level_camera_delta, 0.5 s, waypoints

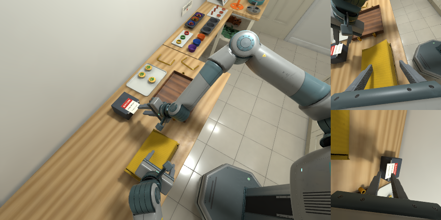R -93 702 410, -65 64 39, -55 -76 34, 34. L 12 685 144, 19 81 55, 84 15 -52, 96. Base. Camera 810, 3 86 51, 100 -4 0

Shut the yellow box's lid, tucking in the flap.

R499499500501499500500 L547506471500500499500 B500500500
